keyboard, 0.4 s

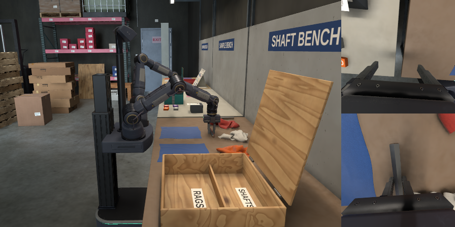R 277 557 1769, 0 100 0, 100 0 2, 23. L 18 433 2270, 0 100 0, 1 0 -100, 110. Base. Camera 1374, 0 23 97, 100 1 0

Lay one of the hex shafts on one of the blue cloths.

R> a4 r23 w1 x23
